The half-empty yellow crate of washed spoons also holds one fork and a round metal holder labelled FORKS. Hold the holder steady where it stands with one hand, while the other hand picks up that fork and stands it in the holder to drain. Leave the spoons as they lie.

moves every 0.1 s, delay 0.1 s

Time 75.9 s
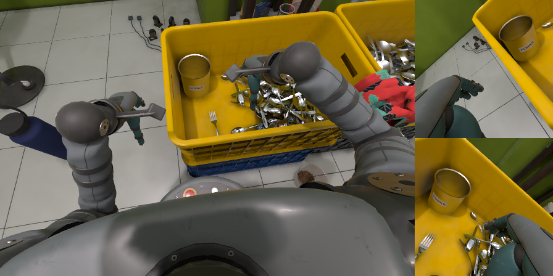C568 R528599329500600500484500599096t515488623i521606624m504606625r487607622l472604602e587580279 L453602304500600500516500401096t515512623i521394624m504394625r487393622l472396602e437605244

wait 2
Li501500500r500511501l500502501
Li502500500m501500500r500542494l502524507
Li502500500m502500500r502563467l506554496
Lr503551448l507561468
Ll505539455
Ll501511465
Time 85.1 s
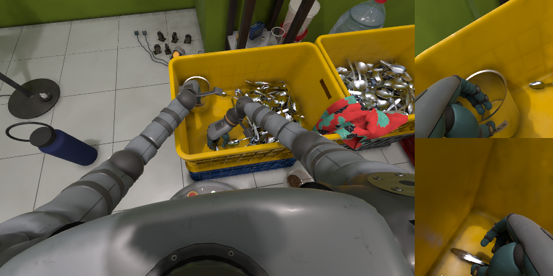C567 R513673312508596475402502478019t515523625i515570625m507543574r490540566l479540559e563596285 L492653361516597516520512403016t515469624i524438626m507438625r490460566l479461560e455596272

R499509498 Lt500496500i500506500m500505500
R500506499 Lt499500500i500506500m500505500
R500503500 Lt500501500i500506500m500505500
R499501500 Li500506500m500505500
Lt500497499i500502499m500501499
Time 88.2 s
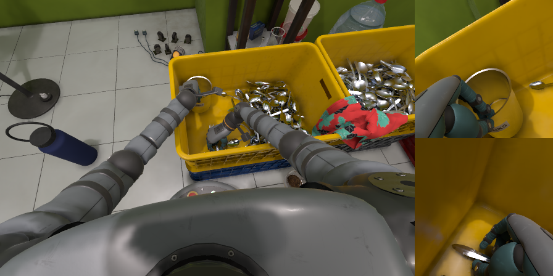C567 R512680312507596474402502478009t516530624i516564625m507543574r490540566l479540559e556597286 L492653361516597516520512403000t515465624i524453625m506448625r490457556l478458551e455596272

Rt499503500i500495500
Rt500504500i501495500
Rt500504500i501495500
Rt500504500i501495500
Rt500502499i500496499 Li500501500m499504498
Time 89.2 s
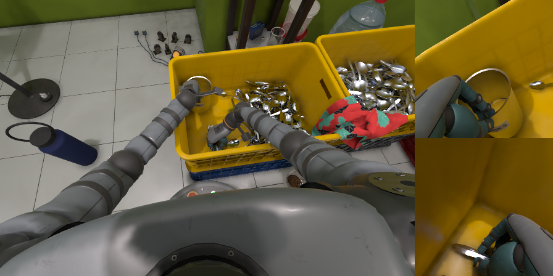C567 R512679312507596474402501478000t515534624i516556625m507543571r490540563l479540557e556597286 L492653361516597516520512403000t515465624i524452625m506449625r489457556l478458551e455596272

R500493499t502513496m500500497l500500498
R500495499i502487495m500500497r500500497l500500498
R500497499
R500498499m500500497r500501497l500501498
hold
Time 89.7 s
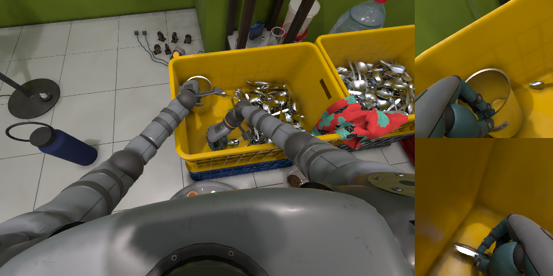C567 R512677312507596474402501478000t515535624i516556626m507544567r490540559l479540554e559597285 L492653361516597516520512403000t515465624i524452625m506449625r489457556l478458551e455596272

Rm500500497r500501498l500501498 Li498503499
hold
R501498500t502511497i502489496m500501498r500501499
R502495500t502508498i501491497
R504491501t502507498i501493497r499502499
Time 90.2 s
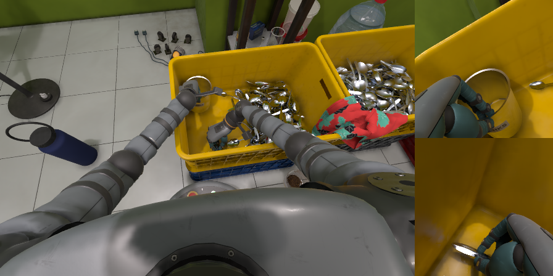C567 R513676312507596474402502478000t515535624i517556626m507544563r490542557l478542551e559597285 L492653361516597516520512403000t515465624i523451625m506449625r489457556l478458551e455596272

R507484502t501506498i500494498m500500501r499501500
R510476503t501505498i501495498m500500502r500500501l501500501
R514468505i501496499m500499503r500499502l501499502
R517462508t501504499r500499503
R518459510i500496499m500500503l500499502
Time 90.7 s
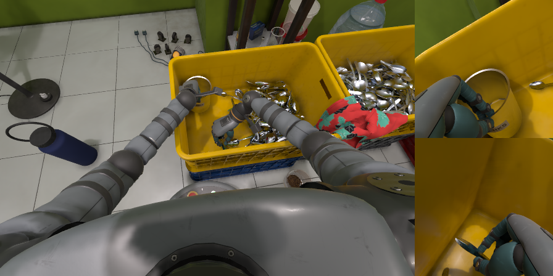C567 R518664314507596474402502479001t515534624i516557626m507544566r490542558l479541553e569595284 L492653361516597516520512403000t515465624i523451625m506449625r489457556l478458551e455596272

R518459511500501500500r500500502l500499502
R518459512500503500500t500503499i500496499m500500502r500500502
R518460514499506500500
R516463516499511500500m500500501l501500501
R513467516498515499500
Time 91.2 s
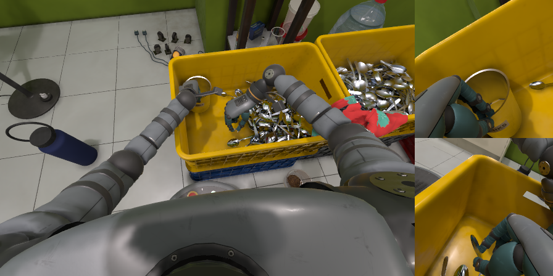C567 R528642321505596474401501486001t516534624i516557626m507544568r490541561l478540555e580587285 L492653361516597516520512403000t515465624i523451625m506449625r489457556l478458551e454596272

R511472516496517500500i500497499m500500501r500500501
R508476516495517501500
R507480516494517501500
R504483516494517501500e503492505
R503485516494517502500
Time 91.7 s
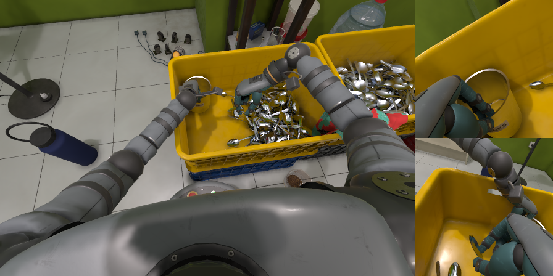C567 R533628330495594465402501517001t515534624i516557626m507544569r490541562l479540556e586582286 L492653361516597516520512403000t515465624i523451625m506449625r489457556l478458551e454596272

R502486515494516502500
R500487515494516503500
R499489516495517503500 Lt500492497i500503499m500504497
R498490516495517504500
R497490515495517504500
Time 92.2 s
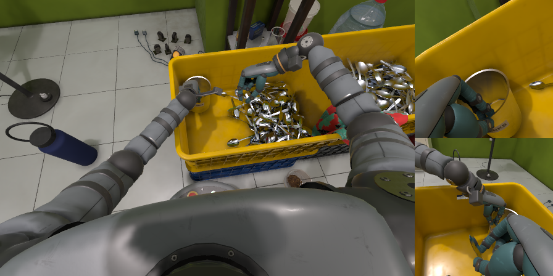C567 R533621339478589459412500548001t515534624i516557626m507544569r490541562l479540556e586579288 L492653361516597516520512403000t515465624i524452625m506449624r489457556l478458551e454596272

R495491516496517504500
R495493516496516505500
R493493516496516505500
R492493515496517505500
R490494515497517506500
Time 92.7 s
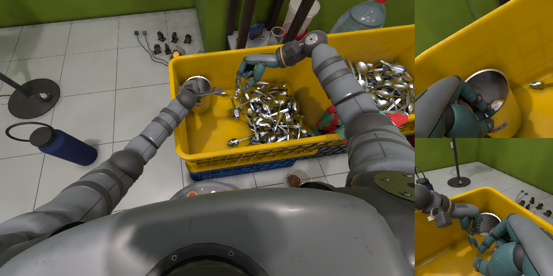C567 R529616349457582462431498573001t515534624i516557626m507544569r490541562l479540556e586580288 L491653361516597516520512403000t515465624i524452625m506449624r489457556l478458551e454597272

R489494516497517506500
R488495517497516506500
R486496516498516506500
R485496516498517506500
R484496516499517507500
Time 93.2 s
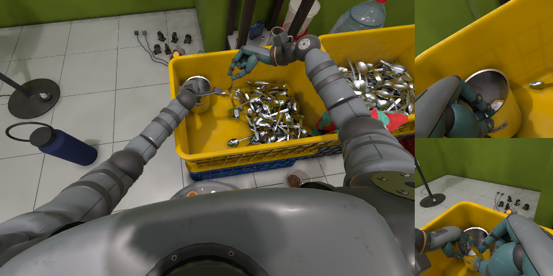C567 R522614358438574474458496591001t515534624i516557626m507544569r490541562l479540556e584583287 L492653361516597516520512403000t515465624i524452625m506449624r489457556l478458551e454597272

R482496517499517507500
R481496517499517507500
R479497517500517507500t499503500i501496499
R478498516501517506500
R478497515501516506500
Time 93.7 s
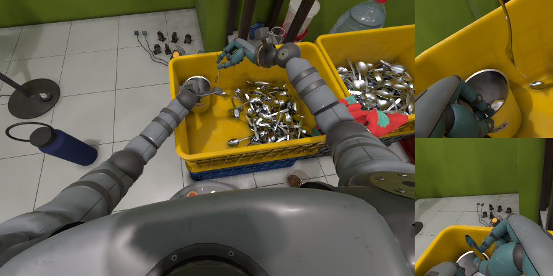C567 R511612369423564496490494599002t515533624i516557626m507544569r490541562l479540556e579587286 L492653361516597516520512403000t515465624i524452625m506449624r489457556l478458551e454597272

R479496514501514506500e484507504
R482498511501511505500
R487498508501509504500
R491499505500506502500
R494499503500504501500
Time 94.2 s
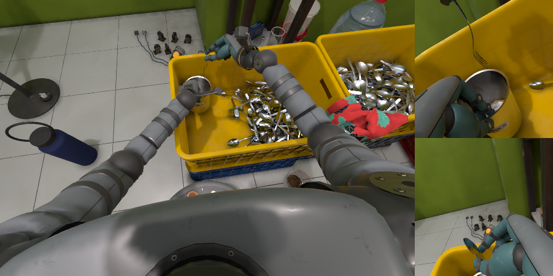C567 R501610376419556514512493599002t514533625i516556626m507544569r490541562l479540556e571591287 L492653361517597516520512403000t515465624i524452625m506449624r489457556l478458551e454596272

Lt500491498m500503499
hold
Rt502503499i500497499
hold
hold
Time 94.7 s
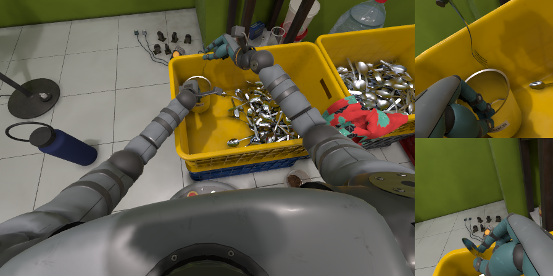C567 R500610377419556516514493599002t515533625i516556626m507544569r490541562l479540556e569592287 L492653361516597516520512403000t515465624i524452625m506449624r489457556l478458551e454597272

R495499498500500501500t501506499i501496499
R491502497499499502500t500507498i501495498m500500499r500500499
R493513496498499502500t500507498i501494498m500500498r500500498l500500499
R498524496498499503500i501493498l500501498
R502531495499499503500m500500498r500500498
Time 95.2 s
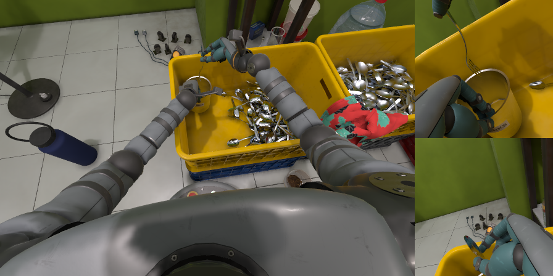C567 R498614376417554513513496599001t515535624i516557626m507544568r490541561l479540555e568593287 L492653361516597516520512403000t515465624i524452625m506449624r489457556l478458551e454597272

R504531495499499502500
R505532495
R505532496500500501500
R504532495
R503531495
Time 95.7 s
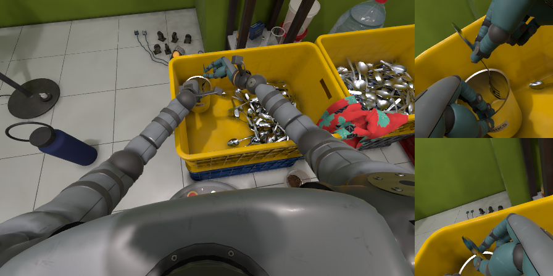C567 R501634374415551512512498599001t515534624i516556626m507544567r490541559l479541554e565595285 L492653361516597516520512403000t515465624i524452625m506449624r489457556l478458551e454597272

R502527497500500499500
R501523497
R500519497
R500515498
R500509499
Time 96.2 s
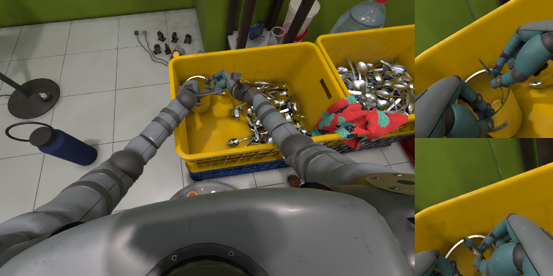C567 R501646373415551511512498599001t515534624i516556626m507544567r490541559l479541554e557598284 L492653361516597516520512403000t515465624i524452625m506449624r489457556l478458551e454597272

R499504499
hold
R500500499500500500500
R500499499
hold
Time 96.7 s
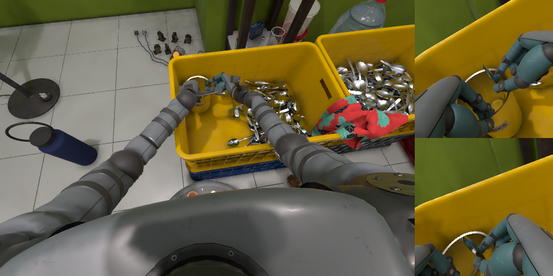C567 R501648373415552511512498599001t515534624i516556626m507544567r490541559l479541554e554598284 L492653361516597516520512403000t515465624i524452625m506449624r489457556l478458551e454597272

hold
Rt501505499i501495499
Rt500502500i500498500
Rt500499500i500501500
Rt500499500
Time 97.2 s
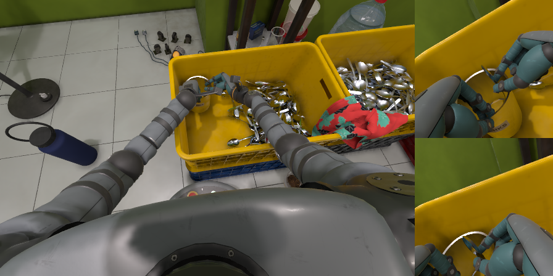C567 R501648373415551512512498599002t515534625i516557626m507544567r490541559l479541554e554598284 L492653361516597516520512403000t515465624i524452625m506449624r489457556l478458551e454597272

Rt500498499i500502499
Rt500498500i499503500
Rt500494500i499507500m500500501r500500501l500500501
Rt500491500i499511500m500499503r500500502l500500502
Rt500493500m499500505r500500503l500500503 Lt501491497i498504499
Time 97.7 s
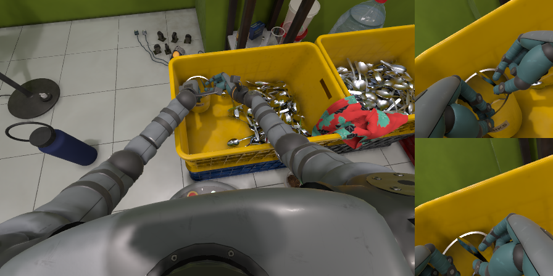C567 R501648373415551512512498599009t515529624i515562626m507544567r490541560l478541554e554598284 L492653361516597516520512403000t515465624i524452625m506449624r489457556l478458551e454596272

Rt500497500m499500505r500501503l500500502
Ri500501500m500499503r500500502l500500502
Rm500500502r500500502
Rm500500502
Rr500500502l500499501
Rr500499501
Rr500499501
